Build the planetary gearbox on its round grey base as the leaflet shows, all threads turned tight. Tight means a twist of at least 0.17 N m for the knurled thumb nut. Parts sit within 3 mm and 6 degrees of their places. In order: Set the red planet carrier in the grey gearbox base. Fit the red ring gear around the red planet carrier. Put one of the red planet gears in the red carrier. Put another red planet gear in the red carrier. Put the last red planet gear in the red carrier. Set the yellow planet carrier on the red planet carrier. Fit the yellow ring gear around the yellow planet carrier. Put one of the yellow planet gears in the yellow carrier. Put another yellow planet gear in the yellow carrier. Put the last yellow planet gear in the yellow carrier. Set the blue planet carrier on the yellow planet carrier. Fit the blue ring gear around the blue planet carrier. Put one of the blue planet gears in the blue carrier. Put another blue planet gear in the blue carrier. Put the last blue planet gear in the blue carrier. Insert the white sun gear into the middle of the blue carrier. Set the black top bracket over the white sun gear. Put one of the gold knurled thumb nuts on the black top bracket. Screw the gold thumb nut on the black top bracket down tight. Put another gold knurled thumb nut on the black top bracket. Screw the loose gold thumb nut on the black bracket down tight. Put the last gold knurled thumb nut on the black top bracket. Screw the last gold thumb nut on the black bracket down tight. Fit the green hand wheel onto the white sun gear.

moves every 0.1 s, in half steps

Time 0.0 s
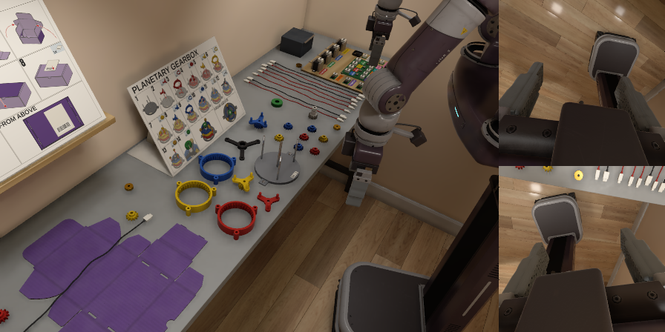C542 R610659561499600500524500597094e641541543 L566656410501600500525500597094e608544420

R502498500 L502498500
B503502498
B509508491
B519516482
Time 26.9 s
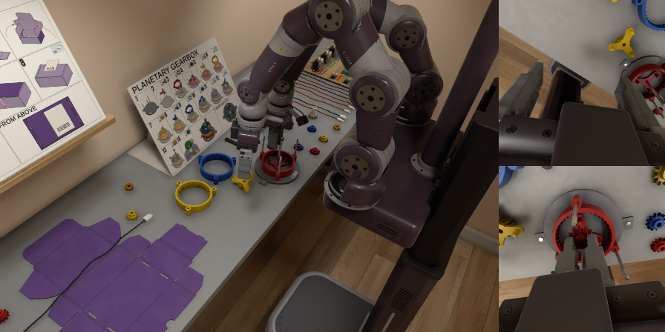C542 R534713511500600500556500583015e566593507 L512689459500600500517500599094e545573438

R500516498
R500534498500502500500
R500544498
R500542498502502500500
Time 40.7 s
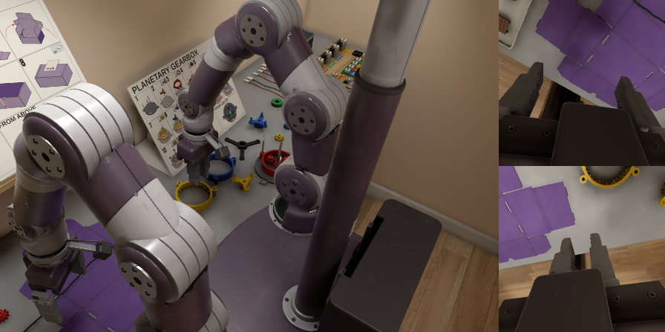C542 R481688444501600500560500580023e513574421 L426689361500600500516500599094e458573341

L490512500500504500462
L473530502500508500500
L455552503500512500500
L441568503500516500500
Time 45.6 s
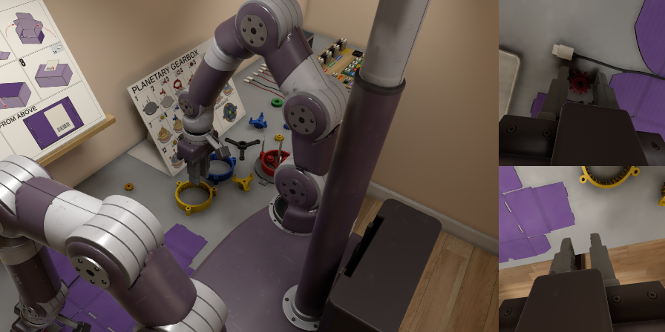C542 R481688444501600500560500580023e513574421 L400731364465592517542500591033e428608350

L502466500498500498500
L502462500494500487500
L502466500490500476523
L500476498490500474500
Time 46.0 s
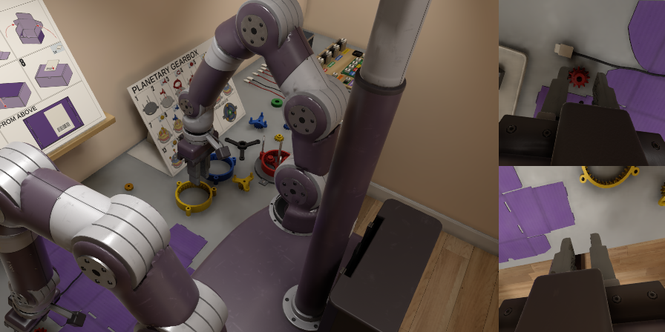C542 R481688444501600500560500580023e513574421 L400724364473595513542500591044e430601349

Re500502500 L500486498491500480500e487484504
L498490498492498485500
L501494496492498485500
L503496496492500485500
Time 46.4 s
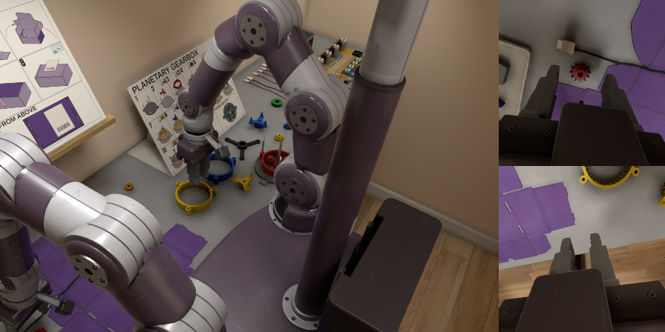C542 R481688444501600500560500580023e513574421 L399722364484598508542500591056e428598350

L504494499493500481500
L504490501491500476500
L504492501493488481500
L502496500498470490500
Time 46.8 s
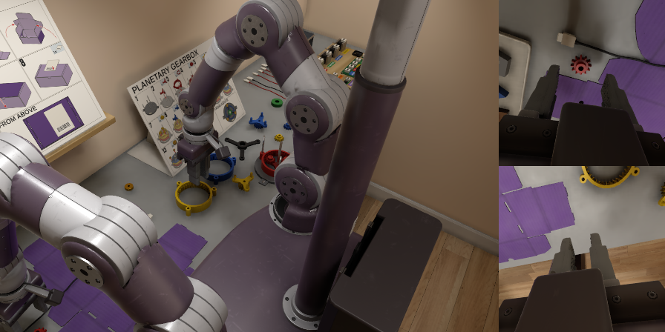C542 R481688444501600500560500580023e513574421 L400721364499600501539499592056e427599351

L502498498498468498500
L502498498500482500500
hold
hold
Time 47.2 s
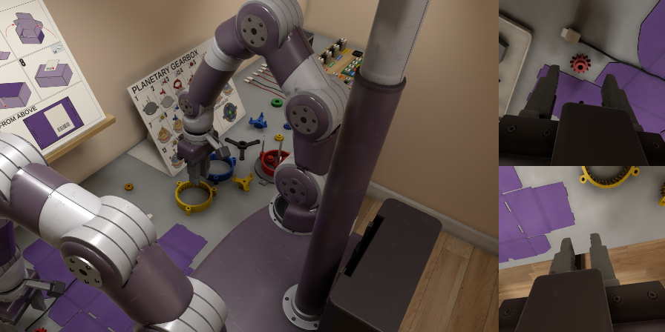C542 R481688444501600500560500580023e513574421 L400721364500600501525499597056e426599351

L500500500500500500475
L500514498
L502528498
L502538498500500502500
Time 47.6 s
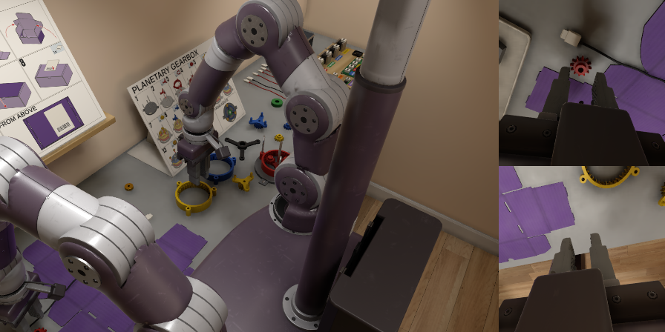C542 R481688444501600500560500580023e513574421 L400723363501600500525499597031e425602351

L502540500
L502534498
L502526498
hold
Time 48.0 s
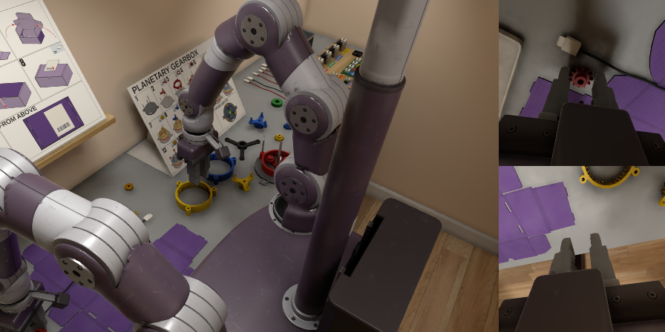C542 R481688444501600500560500580023e513574421 L400731363500600500525500597031e422608352

L502502500500500500478
hold
hold
hold
L500496498
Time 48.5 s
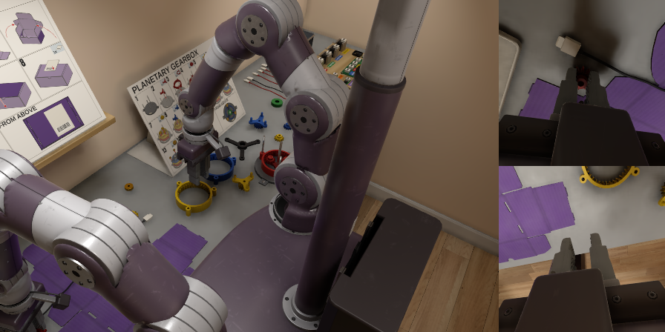C542 R481688444501600500560500580023e513574421 L400732363500600500525500597015e422608353

L502476498500500500493
L508450499
L529420498500504500500
L551402498500508500500
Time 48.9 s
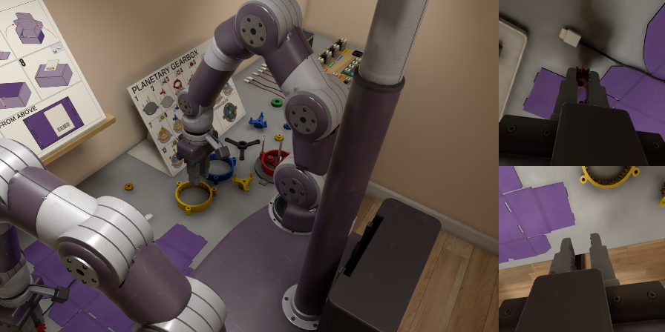C542 R481688444501600500560500580023e513574421 L402723363500600500526500597015e427600351

L571392497498510500500
L580390496498512498500
L578396496498512498500
L574402495500510498500
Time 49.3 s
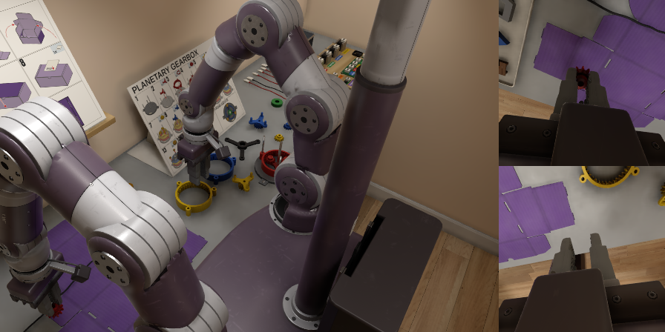C542 R481688444501600500560500580023e513574421 L417701363499600500534501594015e445580347

L557424495500508498500
L541446496
L523472497
L508490499498502498500
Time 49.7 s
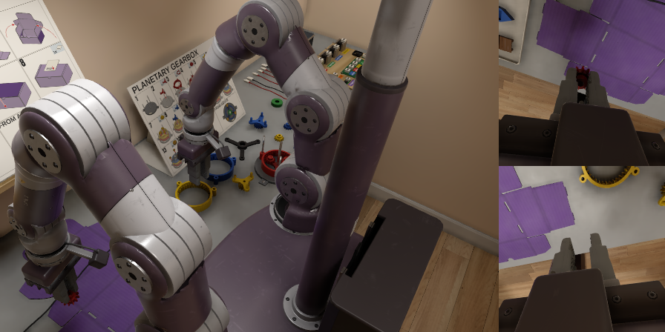C542 R481688444501600500560500580023e513574421 L425689362499600500537500593015e457572342

hold
hold
hold
B500496500
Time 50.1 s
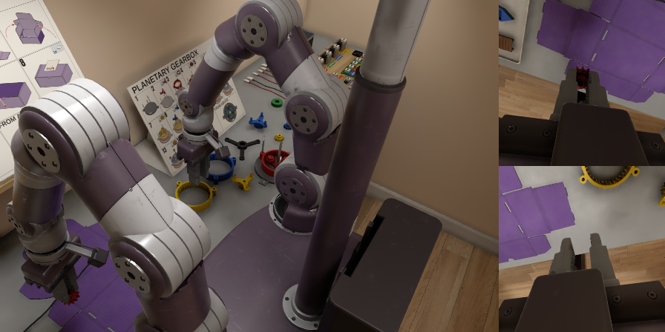C542 R481688444501600500560500580023e513574421 L425689362500600499538501593015e457572342

B499489500
B498479500
B497471500
B497463500
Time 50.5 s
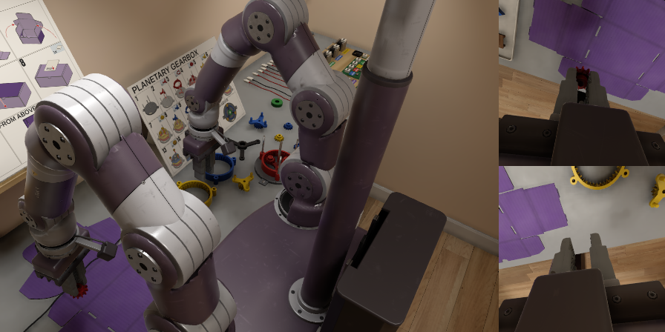C542 R485688449501600500560499580023e518574427 L430689367500600500538500593015e462572348

B497456500
B496449500
B495442500
B495438500
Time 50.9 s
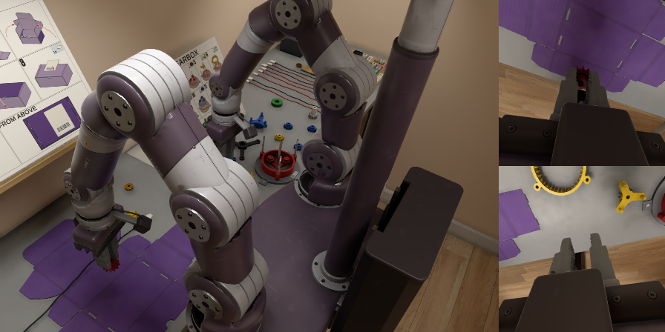C542 R498688465501600500560500580023e531574442 L442689383500600500538500593015e475572364

B495434500
B494431500
B494427500
B494427500
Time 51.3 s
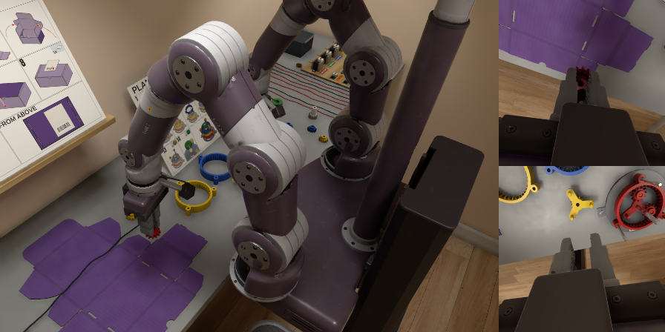C542 R514688485501600500560500580023e549574465 L458689403500600499538500593015e493572386

B494426500
B494426500
B494428500
B494431500
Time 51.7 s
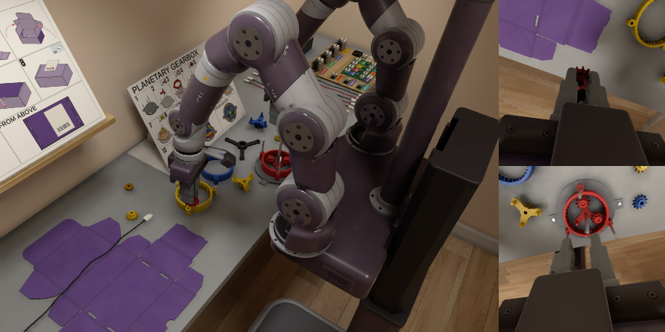C542 R536688512500600500560500580023e568574489 L480689430500600499538501593015e512572410

B495435500
B495439500
B496445500
B496451500
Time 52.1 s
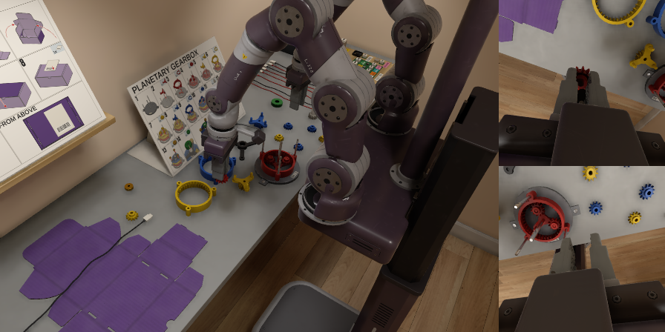C542 R552688532500600500560500580023e584574508 L497689450500600499538501593015e528572430

B497458500
B497466500
B498474500
B498482500
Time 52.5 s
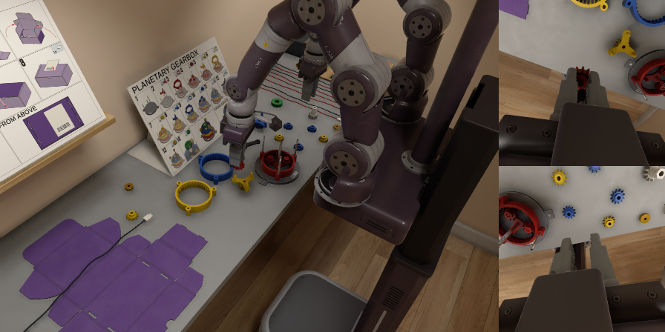C542 R562688544500600500560500580023e593574520 L506689462500600499538501593015e537572441

B499490500
hold
hold
hold
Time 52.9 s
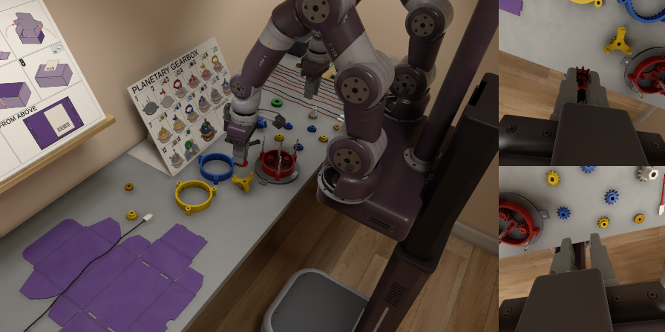C542 R563688546500600500560500580023e595574522 L507689464500600499538501593015e539572443

hold
hold
R506502501500502500533 L506498503500502500500
R516518500500506500500 L516502515500516500500
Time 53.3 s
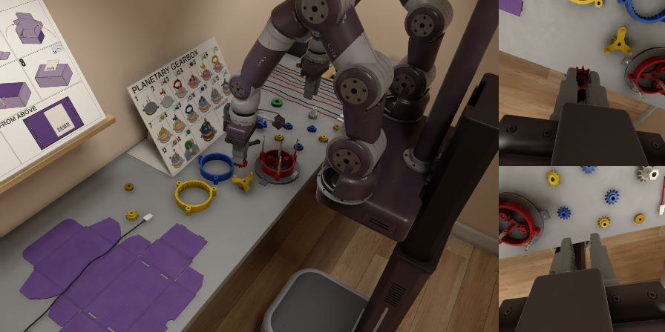C542 R563688546501600500560500580023e595574522 L508689464500600499538501592015e539572443

R529542498500512500500 L530506531500532500500
R547572499500522500500 L550510554500552500500
R561592501500530502500 L566514573502568500500
R571602501502532502500 L578516587502582498500
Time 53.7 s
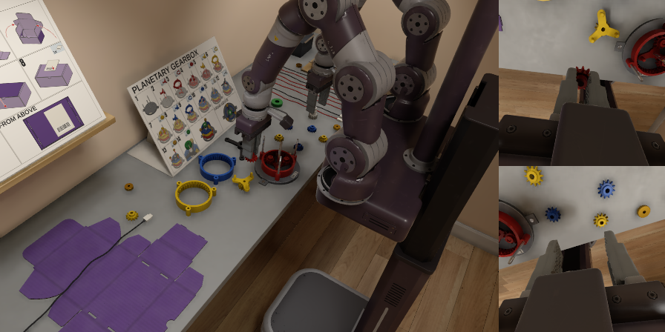C542 R572702546500600499571500571056e591580529 L516691474499600499567501574015e542573449

R569596500502530500500 L581516591502588498500
R555578498502524500500 L585518594502590498500
R539556498502518500500 L583520590502588498500
R519526497502510500500 L571530576503574496500
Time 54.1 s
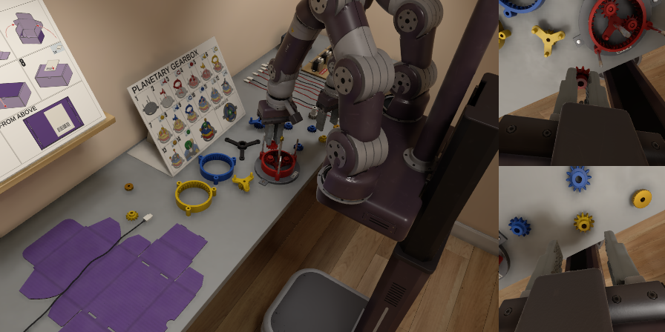C542 R583719546500600500582500557056e588592540 L533695493499600499598501521015e549576462

R507506497 L556544559501560496500
Re512502486 L533558533502536498500
R500498498500500500500 L513566510
L502570498
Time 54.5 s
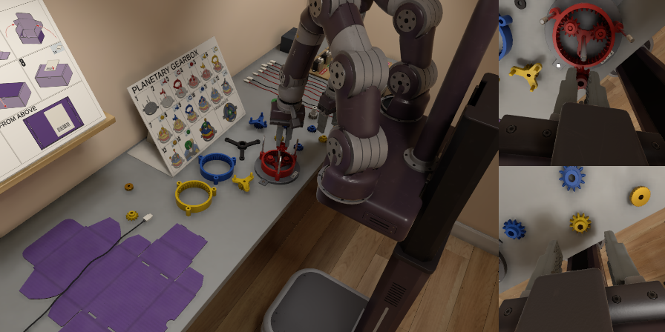C542 R584720546500600500583500555056e588593541 L541706501500600500600500493015e550585473

L499570496
L498560498500500500500
L500550498
Re512502486 L502530498e495522517
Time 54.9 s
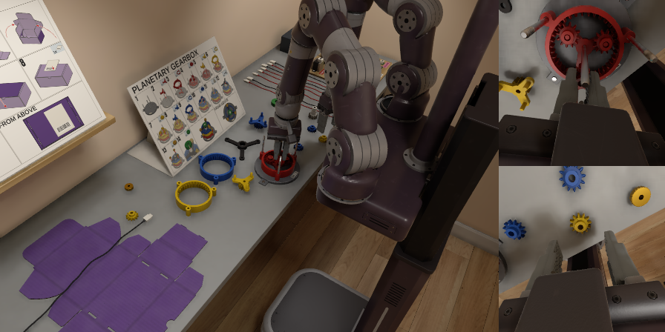C542 R584720546500600500583500555056e588593541 L540719501500600500600500493015e547595481

hold
hold
hold
hold
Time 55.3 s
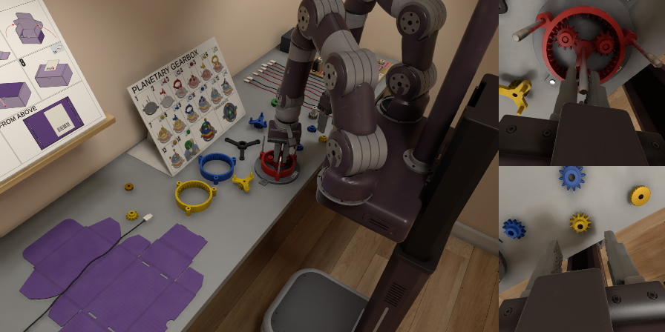C542 R584720546500600500583500555056e590593539 L541721501500600500600500493015e547596482

hold
hold
R498500498 L501498496
hold
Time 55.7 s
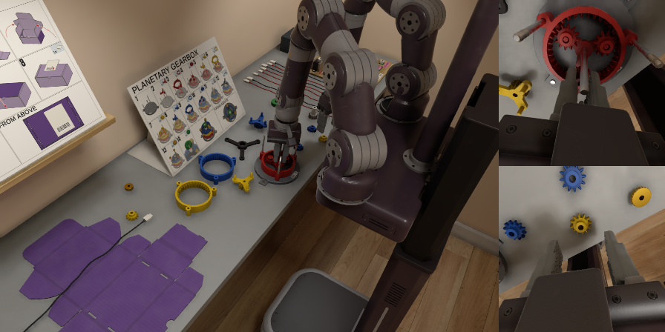C542 R584720546500600500583500555056e589594539 L540721501500600500600500493015e547596482

hold
hold
L501508496500504500500
L499516496500508500500
L499518496
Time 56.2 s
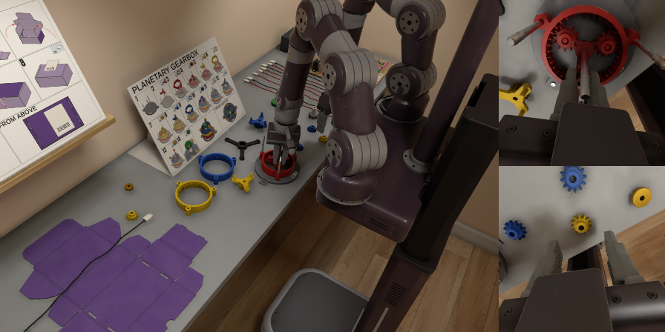C542 R583720546500600500583500555056e589594539 L540723501500600500599500489015e546597483

L501516496
L500514498
L500514498
hold
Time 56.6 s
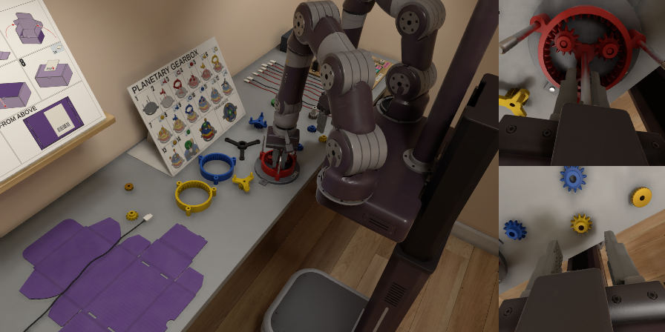C542 R583720546500600500583500555056e589594539 L540726500500600500599500489015e545600484

L502502498
hold
hold
L500498498
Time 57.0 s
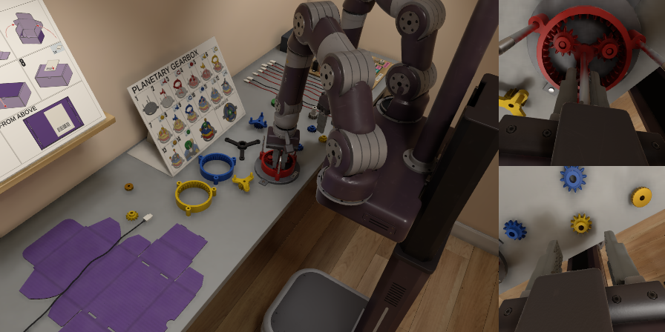C542 R583720546500600500583500555056e589594539 L540726501500600500599500489015e545601485

L500500498500498500500
L498506498500496500500
L498508498500494500510
L500504498500496500508
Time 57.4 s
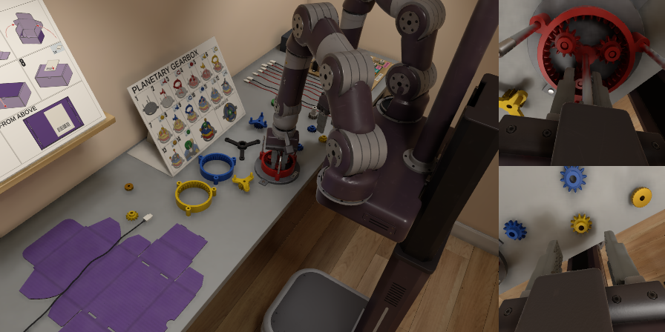C542 R583720546500600500583500555056e589594539 L540728501500600499600499492025e545602485

hold
hold
L500490498
L500472498
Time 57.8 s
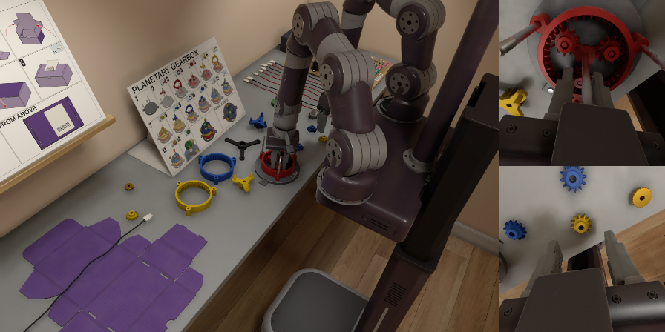C542 R583720546500600500583500555056e589594539 L540726501500600499600499492023e545601485

L500448498
L501428496
L501416496
L501412496
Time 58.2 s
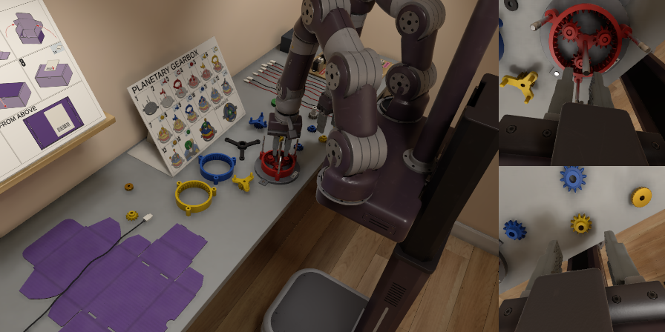C542 R583720546500600500583500555056e589594539 L540711501500600500600500492023e548590478

L487422492500486500500
L460444482500458500500
L434474470498430500533
L421504463498412500500
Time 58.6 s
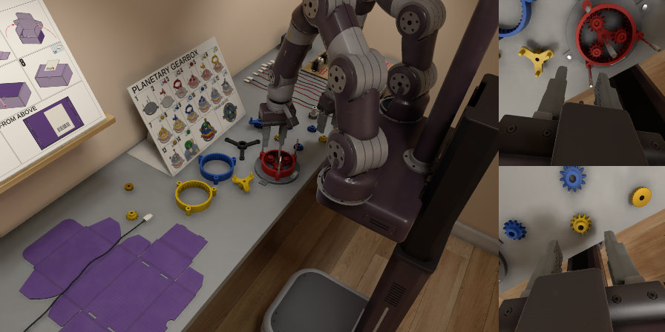C542 R583720546500600500583500555056e589594539 L531702497500600500596500527053e546582468

R500498498 L417528463500404500500
L419544463500404500500
L423550464500404502500
L428550467500410502500
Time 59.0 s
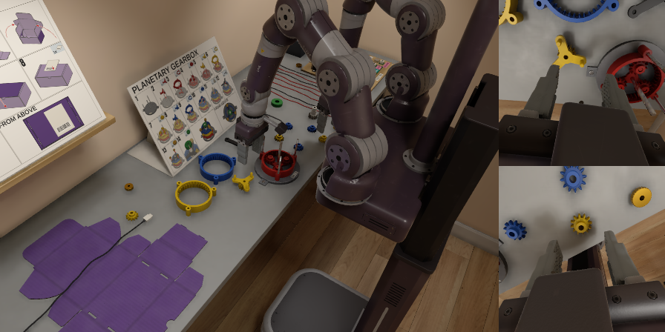C542 R583720546500600500583500555056e589594539 L514711490501600500558500581056e533588468

L442540471500426502500
L455532477500442502500
L472520486500464502500
L489508492500482502500
